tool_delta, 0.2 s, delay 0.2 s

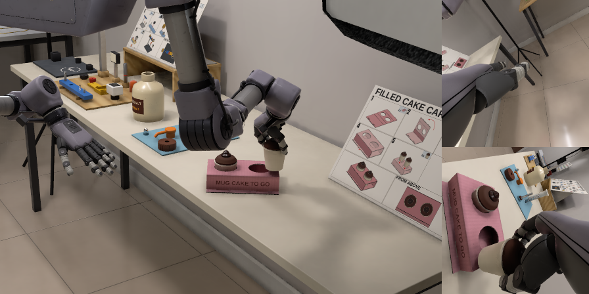R 165 629 1573, 37 89 26, -58 0 82, 58, tips 15 10 124, 24 83 125, 5 83 125, -12 42 56, -28 40 51. L -352 667 1440, 4 100 -2, -86 5 51, 49, tips 69 -87 86, 31 -146 94, 5 -157 98, -21 -148 93, -45 -124 83. Base. Camera 759, 1 38 93, 100 -3 0

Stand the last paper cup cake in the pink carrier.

R511547496500500500486t501511499i500494499m500494499r500499500l500500500 L500500500500500500500t500500500i500499499m500500500r500500500l500499498 B500500500
